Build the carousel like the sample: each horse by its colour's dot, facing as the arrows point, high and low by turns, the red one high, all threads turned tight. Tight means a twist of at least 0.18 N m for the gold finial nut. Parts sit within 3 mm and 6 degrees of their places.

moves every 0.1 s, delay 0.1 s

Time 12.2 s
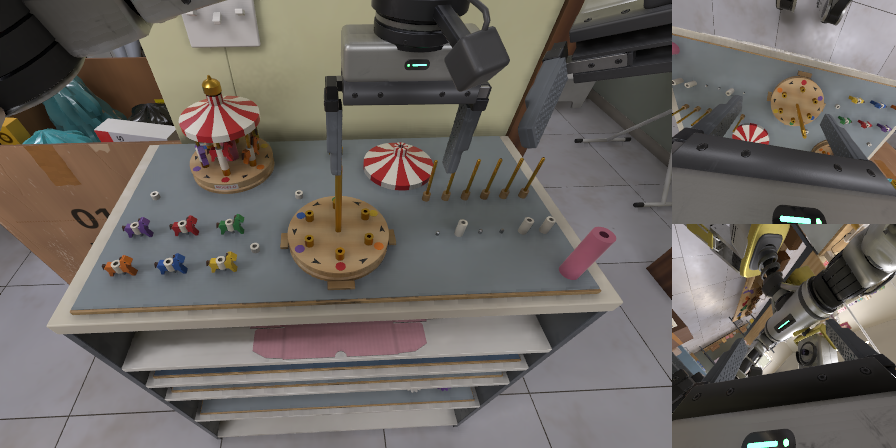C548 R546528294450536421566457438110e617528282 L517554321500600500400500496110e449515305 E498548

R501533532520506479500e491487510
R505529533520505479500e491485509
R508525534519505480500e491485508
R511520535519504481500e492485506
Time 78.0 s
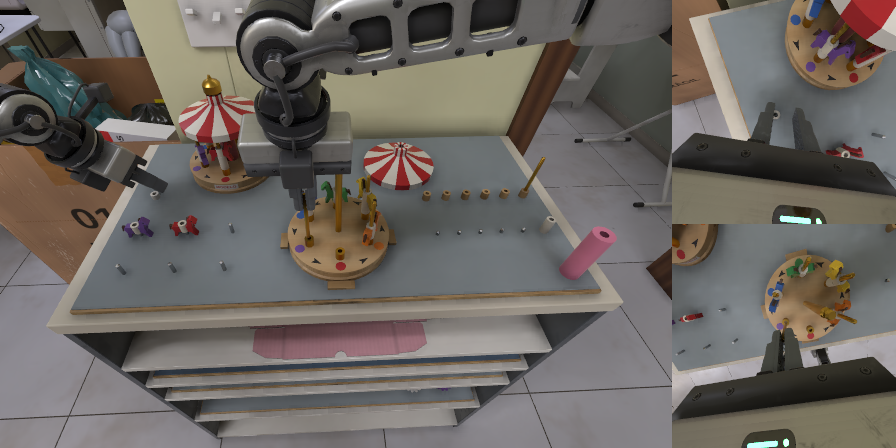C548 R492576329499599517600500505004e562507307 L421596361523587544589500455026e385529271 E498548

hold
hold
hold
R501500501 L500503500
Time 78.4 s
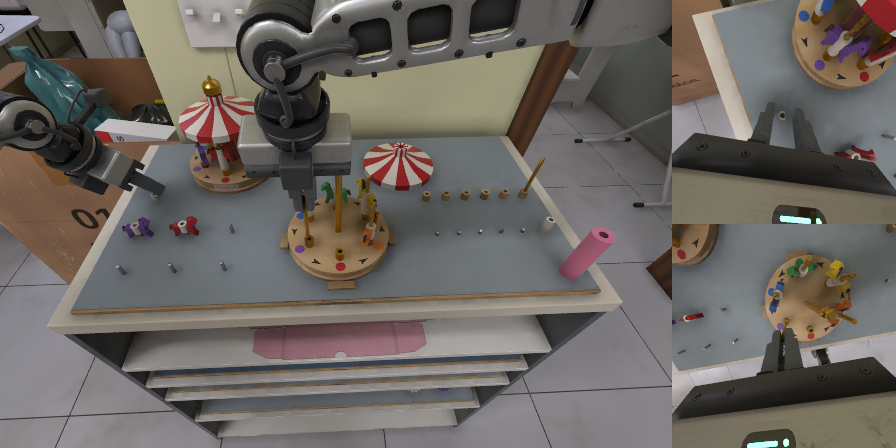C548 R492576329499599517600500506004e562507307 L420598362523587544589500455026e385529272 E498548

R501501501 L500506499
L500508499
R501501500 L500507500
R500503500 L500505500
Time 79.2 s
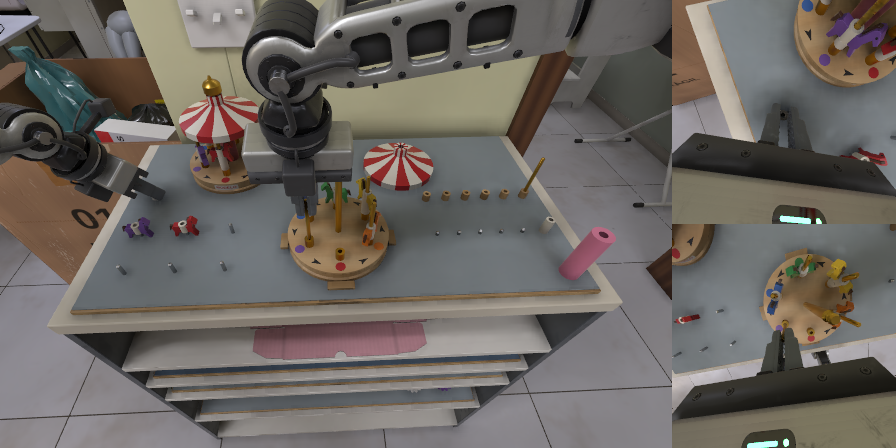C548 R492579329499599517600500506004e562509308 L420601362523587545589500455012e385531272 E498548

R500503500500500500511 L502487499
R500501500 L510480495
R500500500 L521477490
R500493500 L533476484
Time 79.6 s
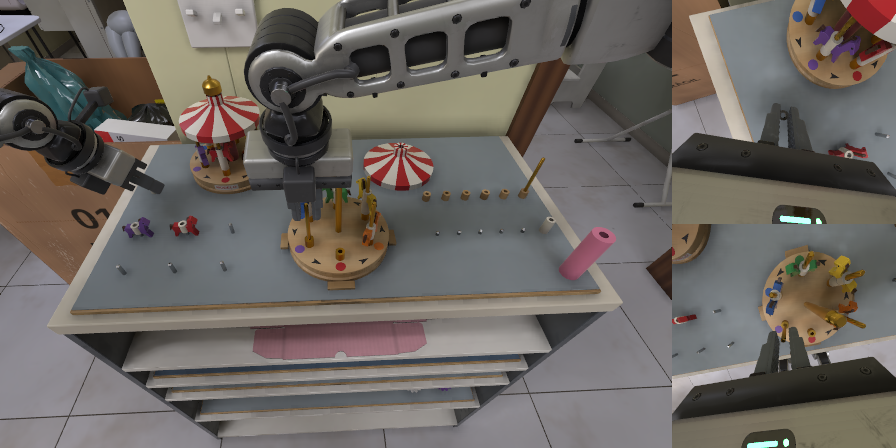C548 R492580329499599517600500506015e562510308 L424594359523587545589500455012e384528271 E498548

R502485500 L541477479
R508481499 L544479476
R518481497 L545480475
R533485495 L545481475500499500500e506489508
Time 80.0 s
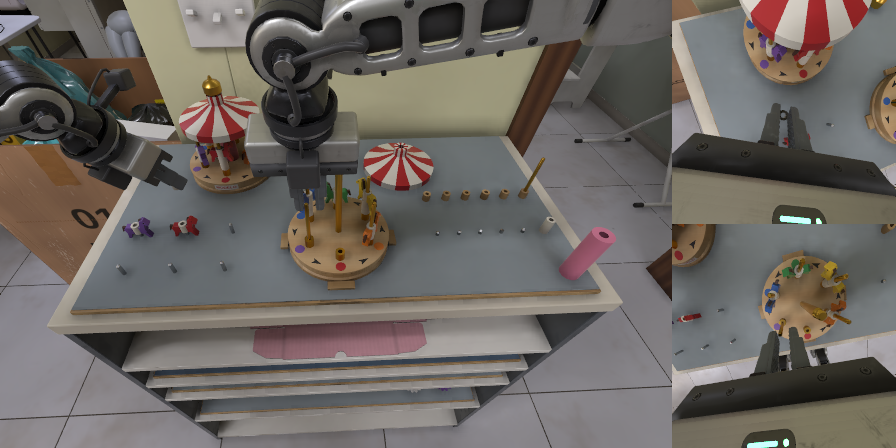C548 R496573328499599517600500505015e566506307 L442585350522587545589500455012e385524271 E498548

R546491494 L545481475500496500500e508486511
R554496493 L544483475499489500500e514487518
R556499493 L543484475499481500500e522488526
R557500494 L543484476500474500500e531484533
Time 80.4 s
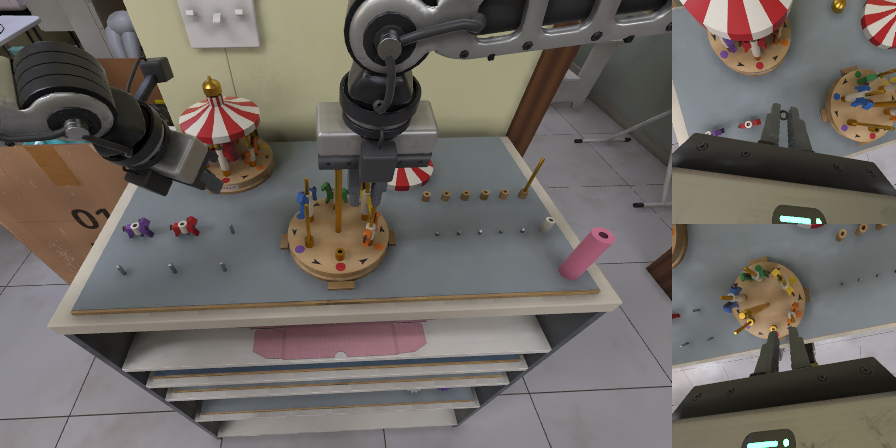C548 R517571326499598517600500506015e587505300 L461577339515587547595501469012e391519279 E498548

R556501495500500499529 L543484476500471499500e544482538
R556501495 L544485477500470499500
R556501496 L543488479500470500500
R556501496500500500500 L541493483500474500500
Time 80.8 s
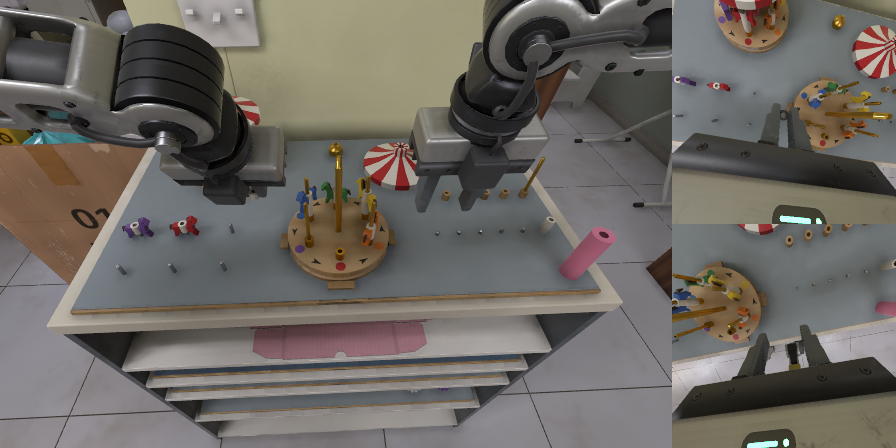C548 R538571324499598518600500506044e604507291 L478571331497586550600500505012e405513291 E498548

R556501497e539512459 L538498487500481500500
R556502497e533512458 L527502492499488499500
R556503498 L516503497500494499500
R556506498 L507502500
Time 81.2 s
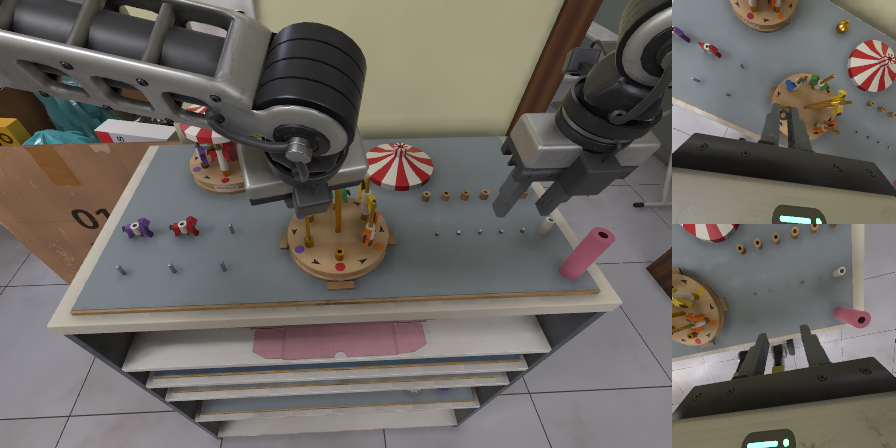C548 R562572323499598518600500506044e620512274 L491571326485587548595500530012e427511301 E498548

R555508498 L503501500500499500500
R549512497
R541513497
R528513498
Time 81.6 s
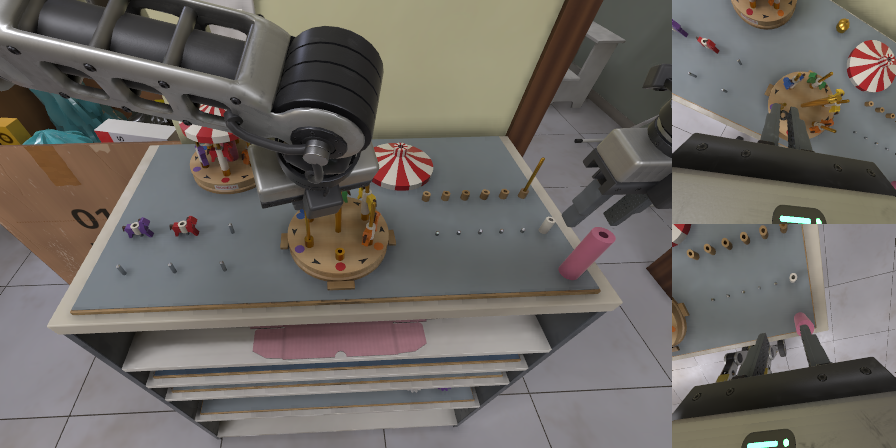C548 R586577322499598517600500506044e631523255 L493571326484587548595500532012e430511302 E498548

R515510499
R506506500
hold
hold
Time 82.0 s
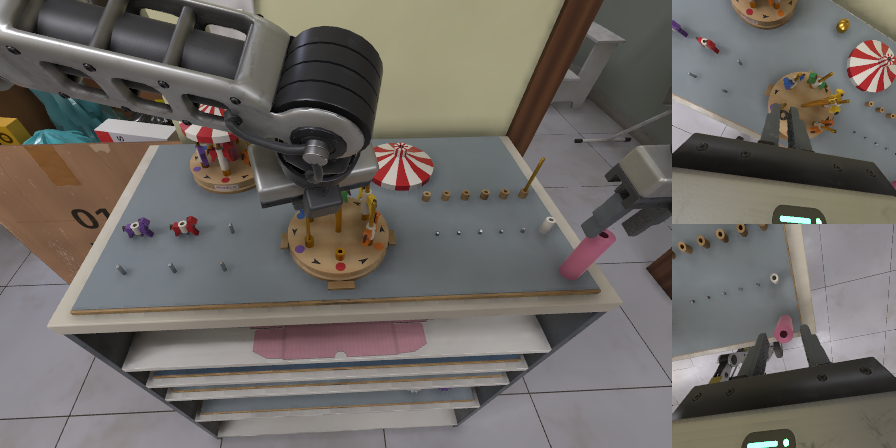C548 R591579322499598517600500506044e631524252 L493571326484587548595500531012e430511302 E498548

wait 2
L499500504
L498500508
L498502509
L498503508
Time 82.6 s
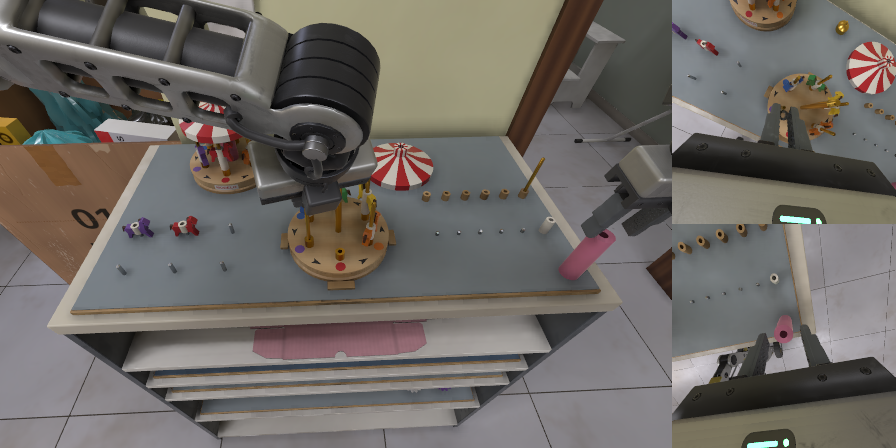C548 R591579322499598518600500506044e631524252 L492571328484587547595500531012e430511302 E498548

R499504500 L499504505
R499509499 L500505502
R499512499 L501506500
R500512500 L501508500
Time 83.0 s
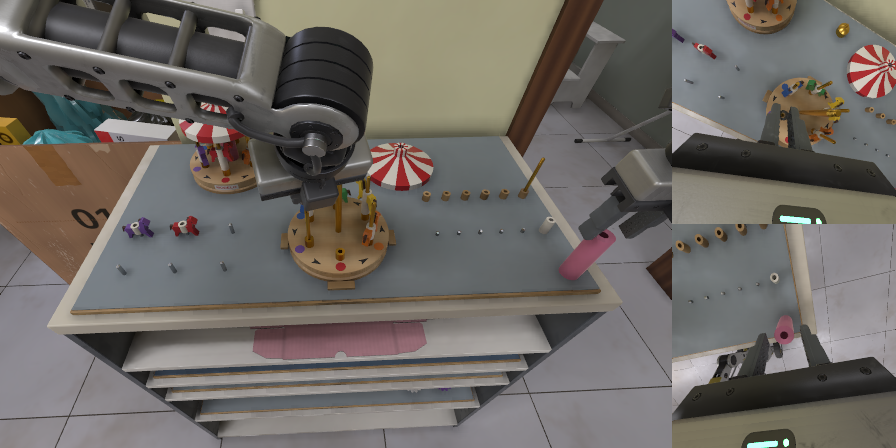C548 R590581322499598517600500506044e631524252 L492573330484587547595500531012e429512302 E498548

R500509500 L500515500
R500505500500500500460 L499523500
R500502500500500500460 L500529500e503512503
R500500500500500500460 L500531500
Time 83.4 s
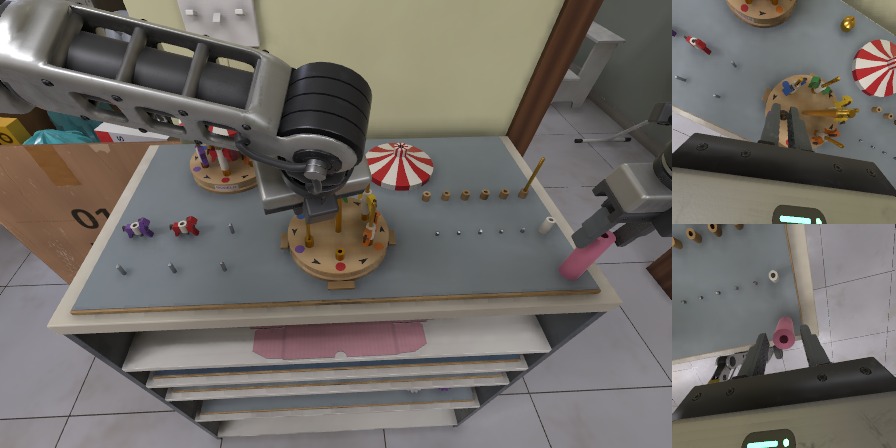C548 R590585322499598518600500506028e631525252 L492581330484587547595500531012e430517303 E498548

R500494500500500500490 L500527500
R497488500500500500490 L500521499
R487481502500500500490 L500512499
R475476505 L500506500500500500511
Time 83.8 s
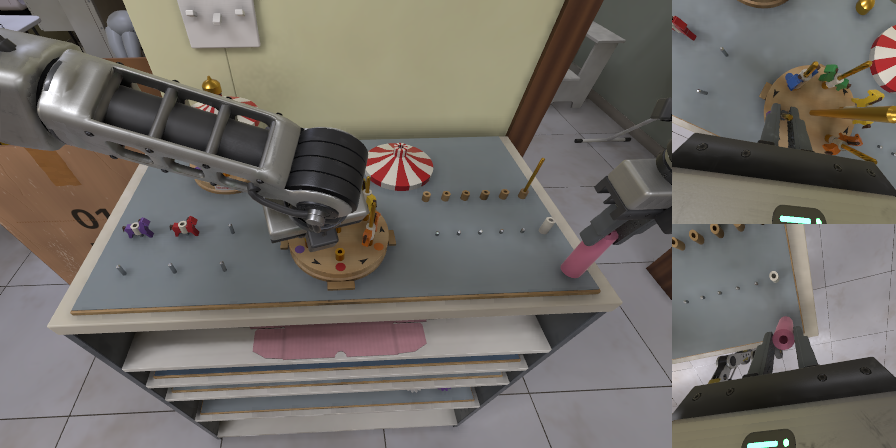C548 R590583321499598517600500506027e631525252 L492591330484587547595500531012e431522304 E498548

R464474507e490481528
R457475508e486477533 L500499500
R454476508 L500492500
R453477508 L500484501
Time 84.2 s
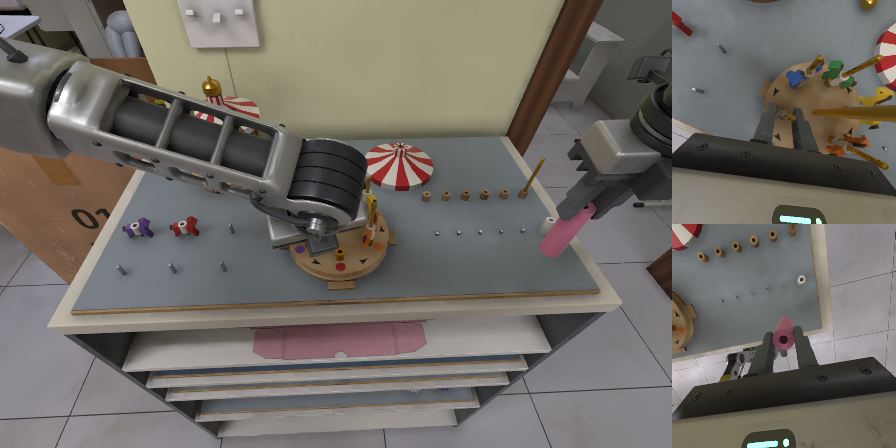C548 R576572324499598518600500506027e627517263 L492592330484587547595500532023e432522304 E498548

R453478508 L498472505
R453478507 L495461511
R453477507e469476531 L489458518
R453477507e467476528 L481461524
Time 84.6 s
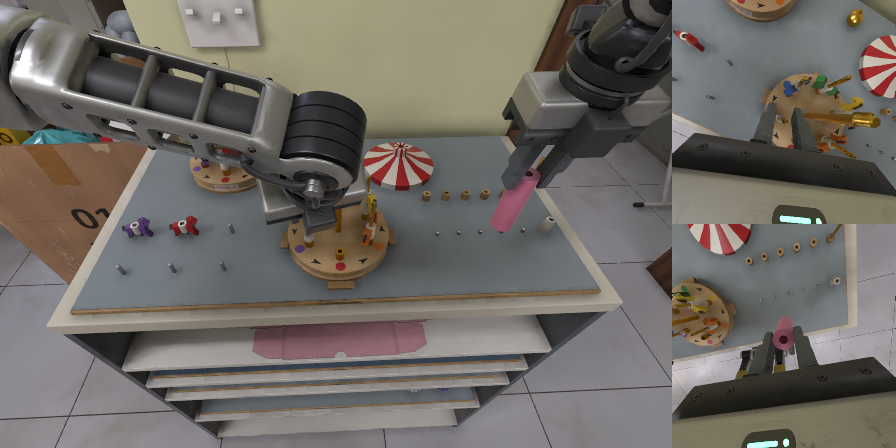C548 R553561327499598517600500506027e613506282 L490578333484587547595500531023e428514302 E498548

R453477508e464479526 L471472524500497500500
R453477507e462481524 L462484521500492500503
R453477507e461482521 L453497514500483500500
R453477508e459483519 L446508507500474500500
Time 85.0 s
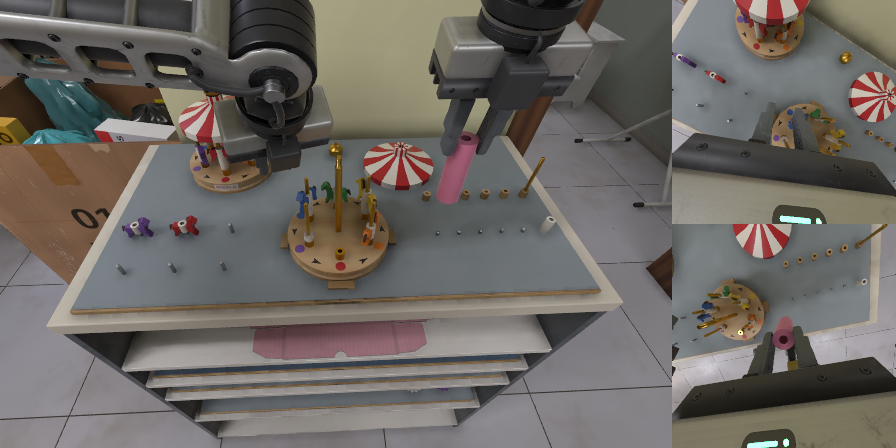C548 R536553330500599517600500505027e601499290 L479568342482587546593500536026e420511299 E498548

R453479509e457485516 L444516500500466500500
R453481509 L445520496500462500500
R458486508 L446523493500460501500e487511495
R464490508 L447524493500460501500e488511495
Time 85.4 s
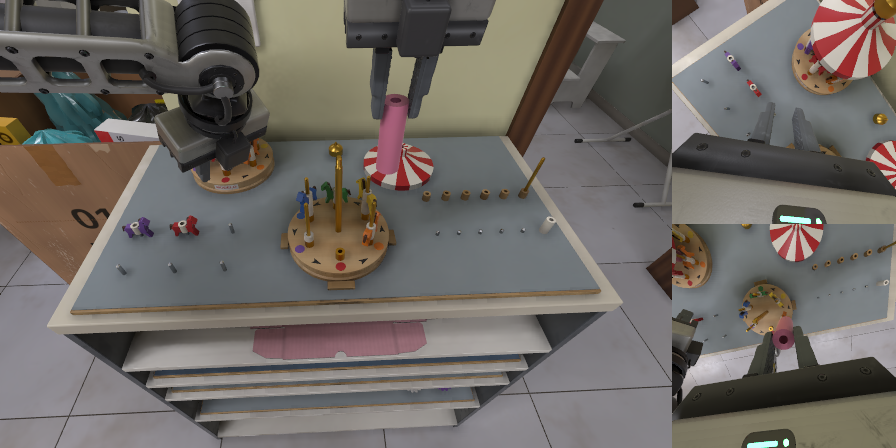C548 R515543333500599517600500506027e582492297 L456574342463587533567500574026e411514295 E498548

R474497506 L449525493500462501500
R484501504 L451526493500465500500
R493501503 L456523494501472500500
L463520495500479500500
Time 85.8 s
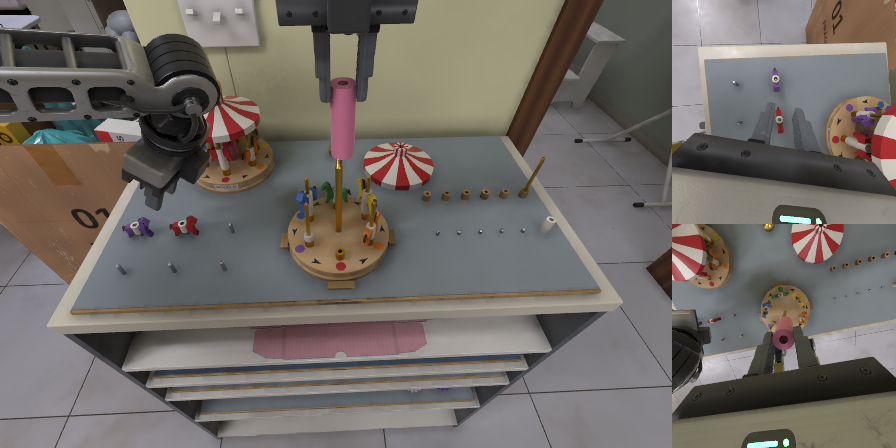C548 R503541336499598517600500506027e571491299 L434584339451587508517500599026e405520292 E498548

L474515497500487500500
L484509499500493500500
L493504500
hold
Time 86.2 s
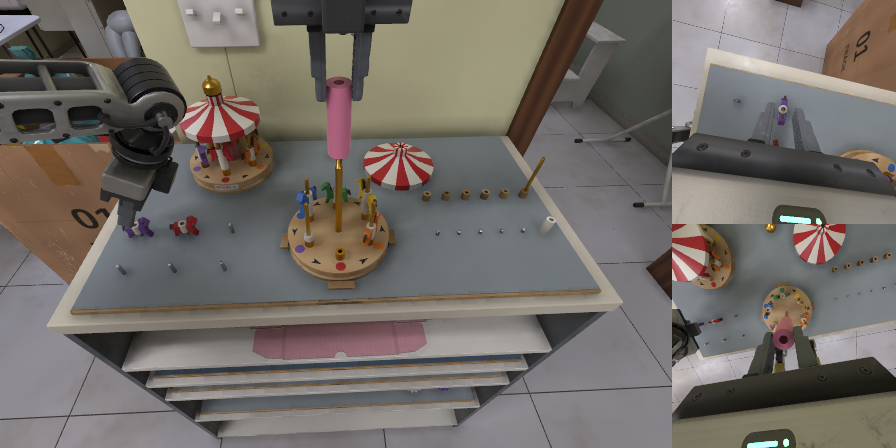C548 R503541336499598518600500506027e570491300 L422591338450587497495500600026e401524289 E498548

hold
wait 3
L501500501
hold
hold
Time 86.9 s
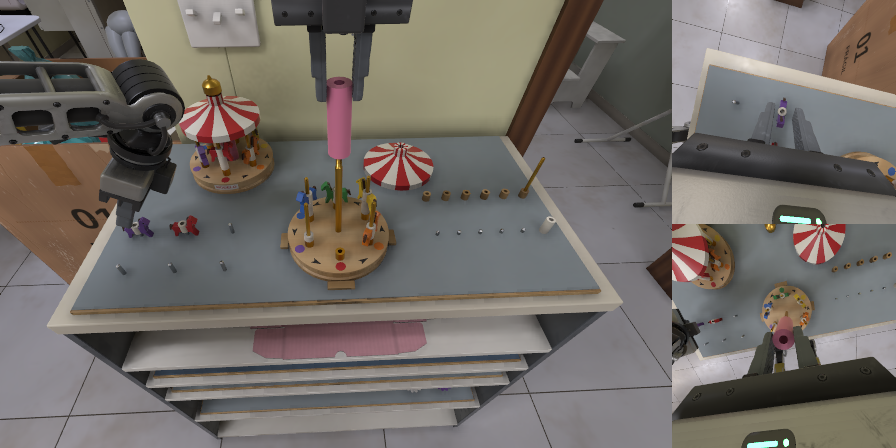C548 R503541336499598518600500506027e570491300 L422591338450587497495500600026e401524289 E498548

hold
R500501500
R500502501
R500503501
R500503500
R500505500
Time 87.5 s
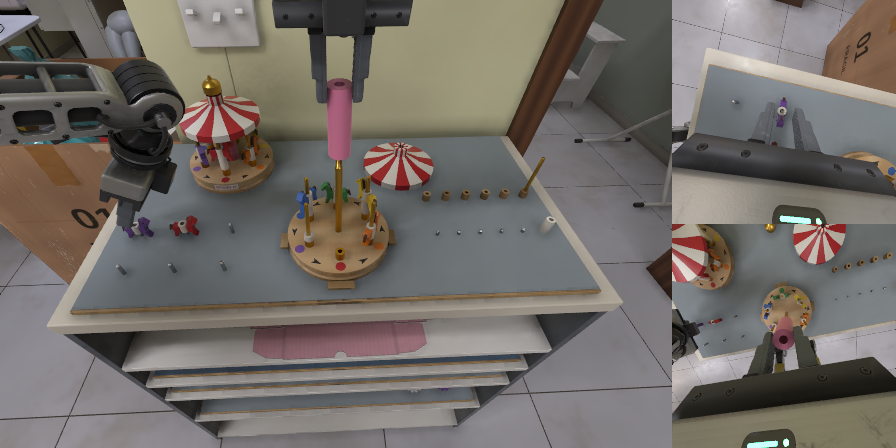C548 R503542336499598517600500506027e570492300 L422591338450587497495500600026e401524289 E498548

R500508500
R500519500 L500504500
R500531500 L500509500
R500542500 L500513500
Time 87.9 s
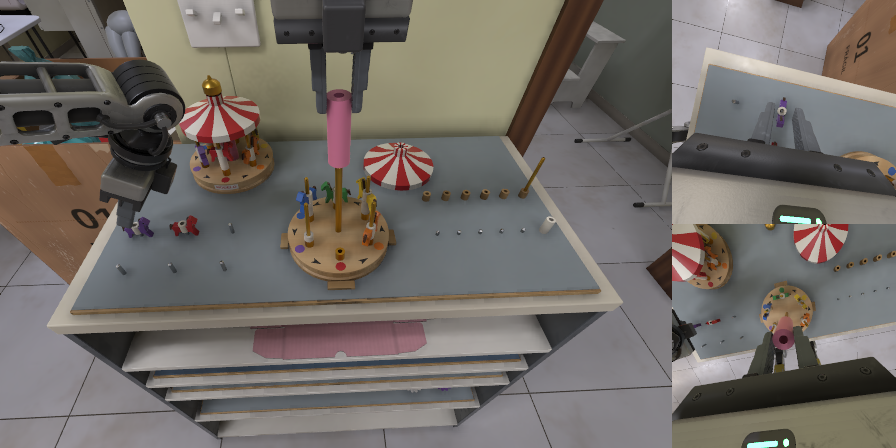C548 R503546336499598518600500506027e571493301 L422592338450587497495500600026e401525289 E498548

R500548500 L500514500
R500549500 L501513500
R500546500 L501510500
R500537500 L500507500
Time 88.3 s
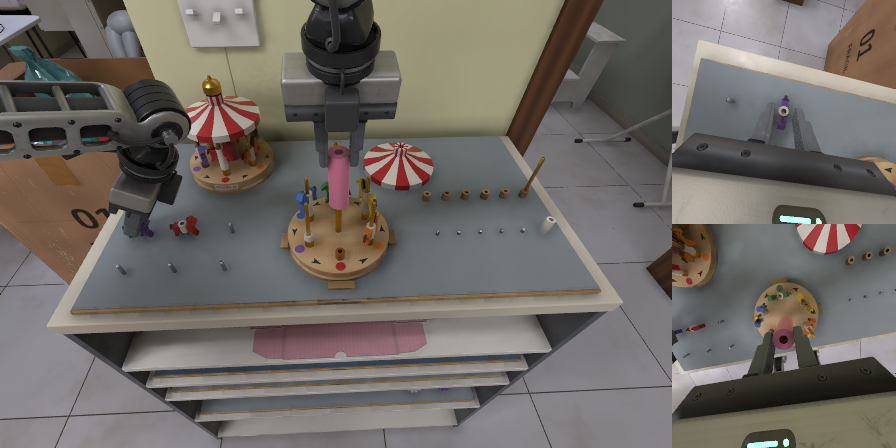C548 R503566336499598517600500506027e571502304 L422597338450587497495500600026e401527290 E498548

R500527500 L500504500500500500474
R500515500 L500502500
R500507500500500500510 L500500500
L500494500
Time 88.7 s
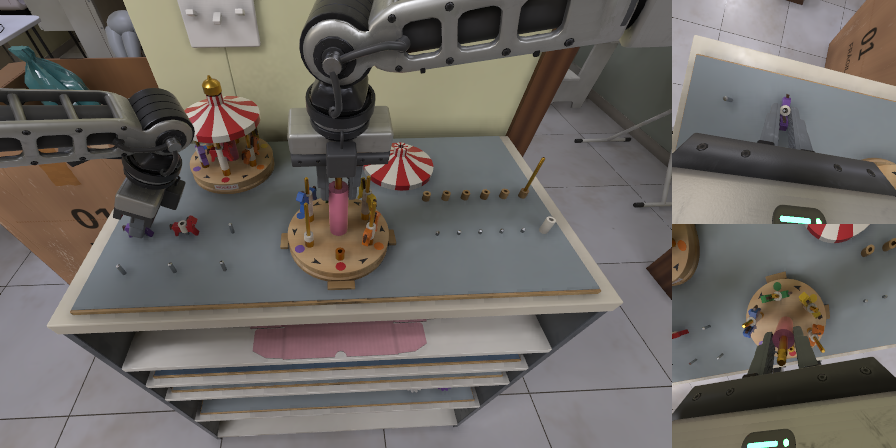C548 R503578336499598517600500506027e571508306 L422599338450587497495500600012e402528290 E498548

R500499500 L500488500
R500494500 L501481500
R500488502 L505478499e501486500
R501485511e499493498 L517477497e507487504
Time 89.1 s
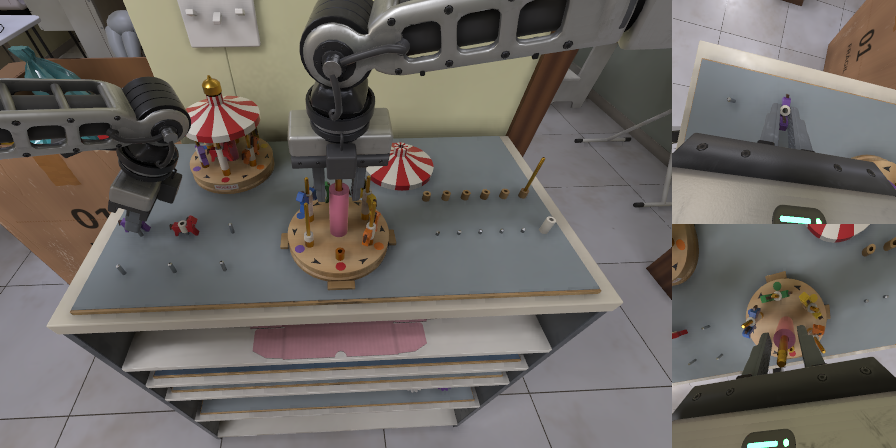C548 R503578336499598517600500506037e571507306 L422595338450587497495500600012e401526290 E498548

R504485521e498494499 L530478495500502501500
R514487528 L541480494500508501500
R527490530 L547482493500514500500
R540494527 L550483492500519500500
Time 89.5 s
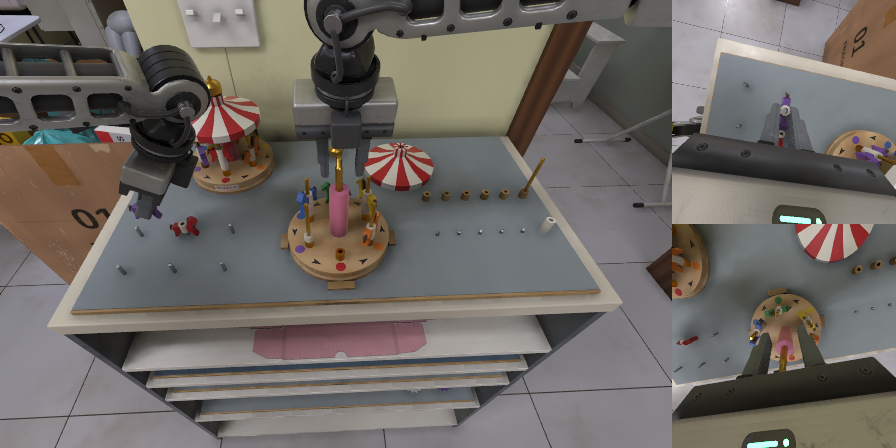C548 R507571345499598517600500506037e573506305 L436585336450586501502500600012e408521294 E498548

R548497521 L550483492500523500500
R552500515 L551483492499526500500e526481510
R553502511500500500484 L551483492499527500500e527475508
R553503509 L551483492500528500500e528479507
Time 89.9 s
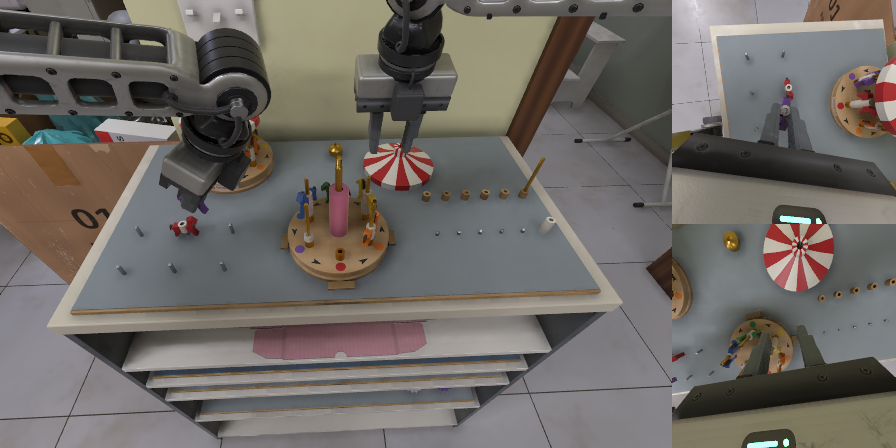C548 R527570354499598517600500506037e588508301 L458577333453586518537500593012e419513299 E498548

R553504507 L551484492500528499500
R553504506 L552485492500527499500
R553505506 L552487492500525500500
R554506506 L548493493500520500500
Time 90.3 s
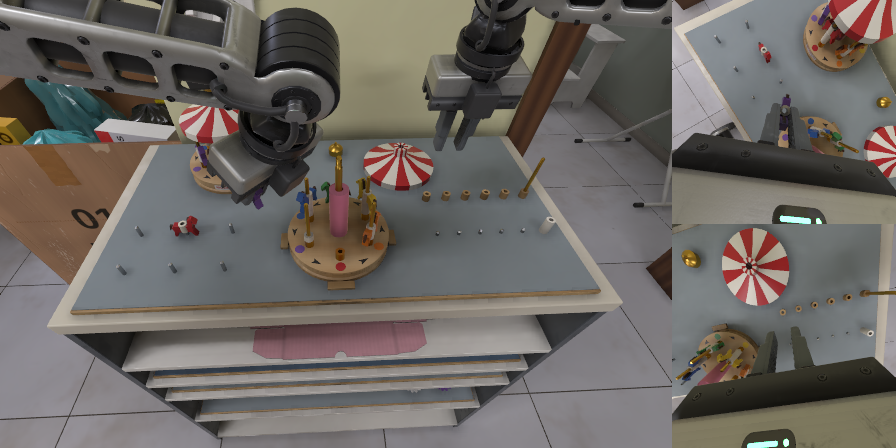C548 R550572357499598517600500506021e601511295 L480571329464586535571500571012e431508302 E498548

R554507506 L541498494500515500500
R553507507e519506485 L529502495500510499500
R551507508e515505487 L517503497500505499500
R545508508e512506489 L507503499500502500500
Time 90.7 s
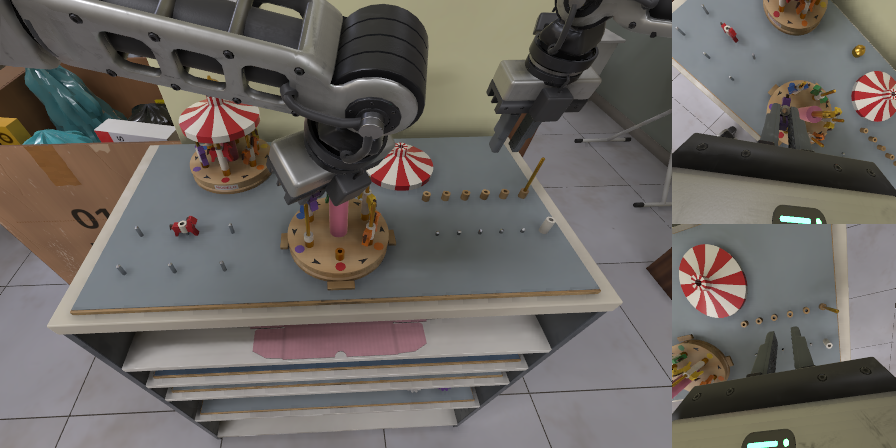C548 R570575360499599517600500506021e608513289 L494570327472586542583500556012e439508303 E498548

R539510507
R527510505
R515508503 L499500500
R506504502
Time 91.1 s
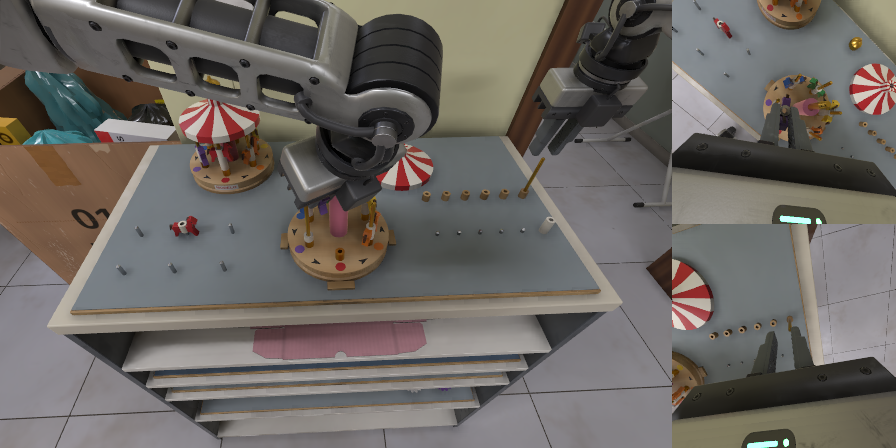C548 R586578363499599517600500506021e612516286 L496571327472586542584500554012e441509303 E498548

hold
hold
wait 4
L499500500
hold
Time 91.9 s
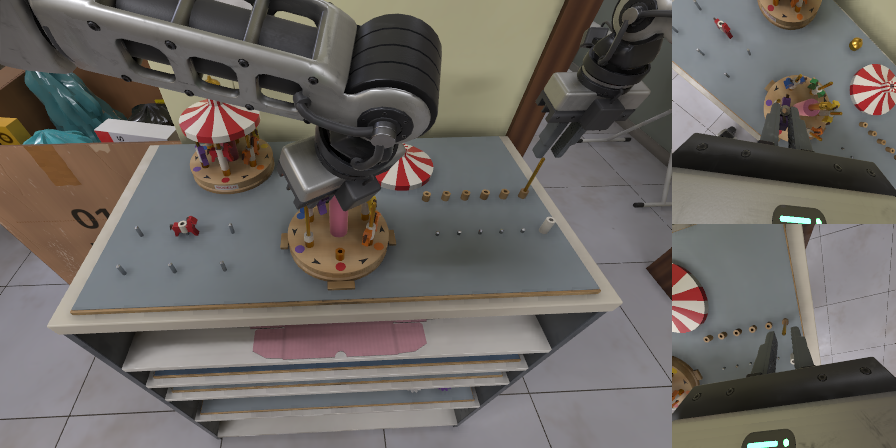C548 R588579363499598517600500506021e612517286 L496571327472586542584500555012e441509303 E498548

hold
hold
R500504499 L497500502
R499508499 L493501504
R500512500 L491502504
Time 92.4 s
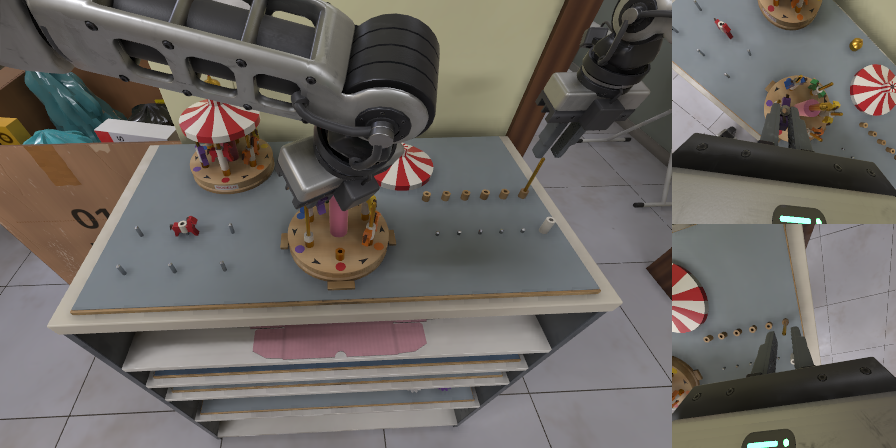C548 R588580363499598517600500506021e612517286 L495571327472586542584500555012e440509303 E498548

R499512500 L492504504
R500510500 L496507502
R500508500 L498509501
R500506500 L499509500
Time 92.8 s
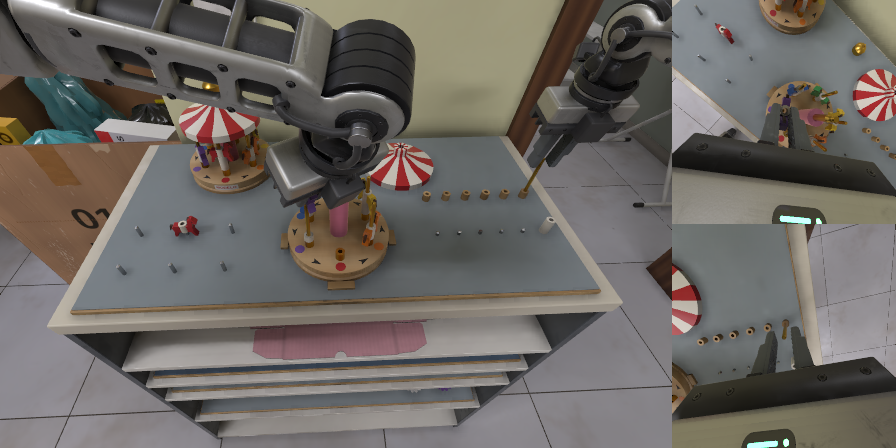C548 R588585363499599517600500506021e612519287 L492572329472586542584500555012e437510303 E498548

R500504500500500500479 L500509500
L500513500
R500499500 L500519500
R500494500 L500525500
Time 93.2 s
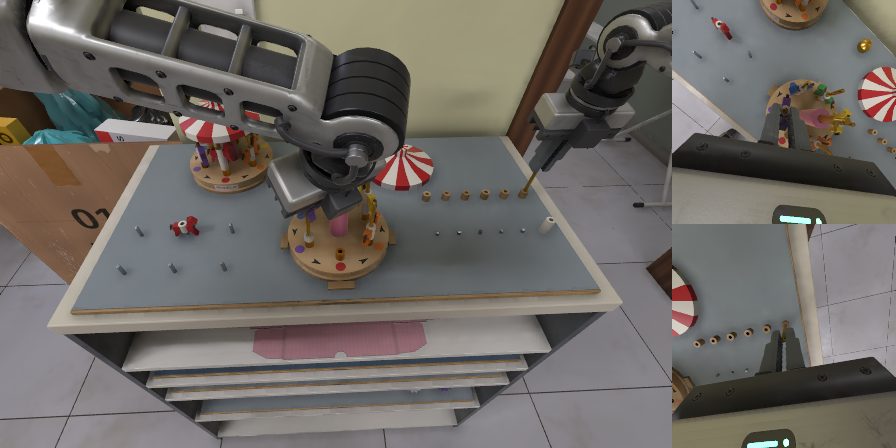C548 R588587363499598517600500506005e612520287 L492577329472586542584500555012e437512304 E498548

R499488500 L500526500
R498483499 L501523500e504509502
R495481498 L500518500
R484484493 L500511500
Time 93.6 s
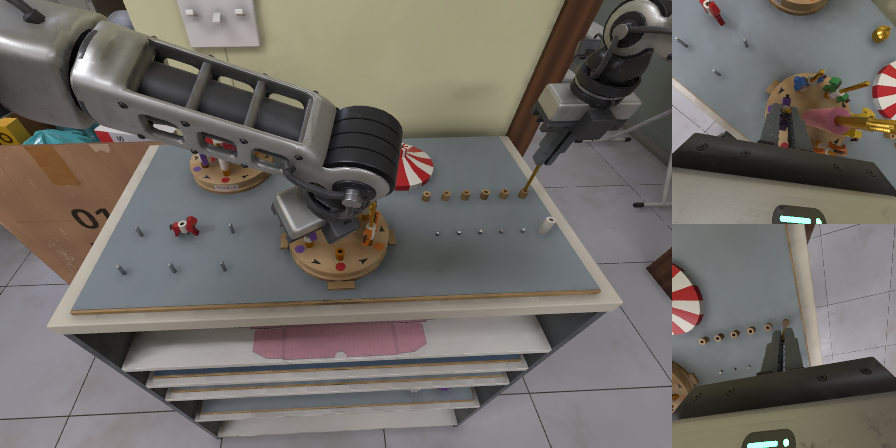C548 R587581363499598517600500506004e613517286 L492588329472586542584500555012e439518305 E498548

R471488487 L500505500499500500511
R461490480 L500501500
R457491477e497489500 L500500500
R455491474e495488502 L500493500
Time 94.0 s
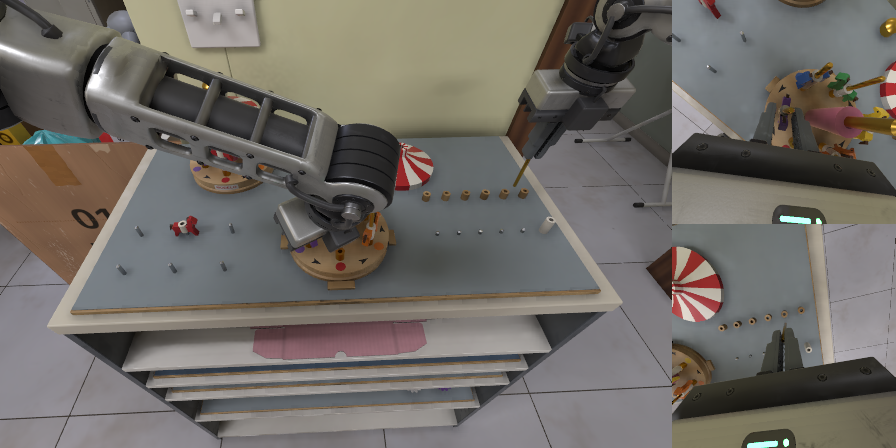C548 R577576358499598517600500506004e612515286 L492590329472587542584501555023e439519305 E498548

R454491473e493489504 L499483501
R455490472e491490506 L496471506
R456490472e489489507 L491463512500501500500
R456490472 L485463517500508499500
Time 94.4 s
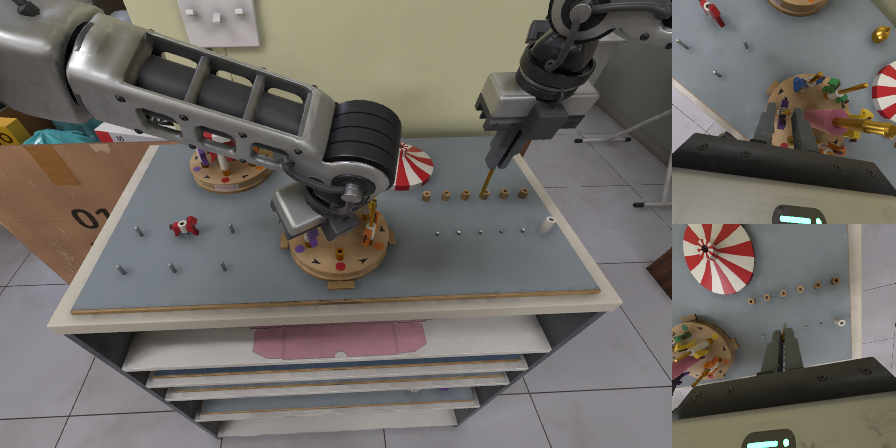C548 R555572345499598518600500506004e608509288 L491581330472587542584501554023e436513304 E498548

R455490473 L477469521500517499500
R454490473 L466478521499531500500
R455491474 L459487518498542500500
R458493478 L460498511498546500500e429504462
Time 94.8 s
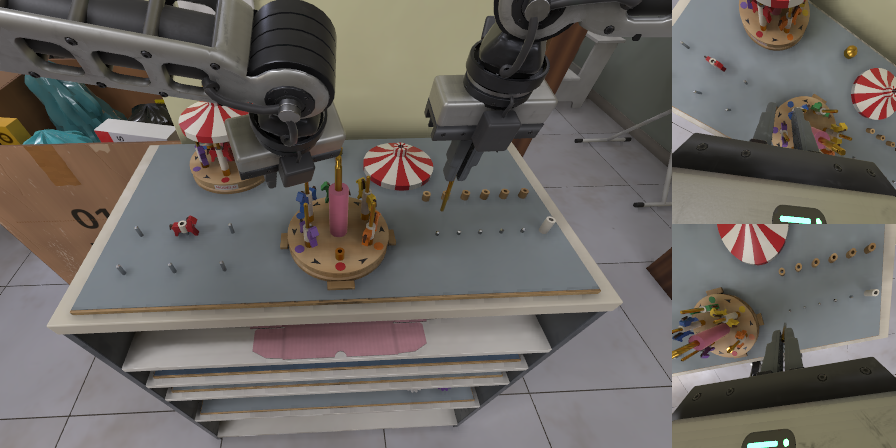C548 R536568333499598518600500506004e600504293 L479570339488587547597500524023e413509295 E498548

R462496482 L464505505499544500500e442508461
R465499484 L468509501499541501503e452514463
R466503487 L471513499498539501500e463517468
R466506490 L473515499498538501500
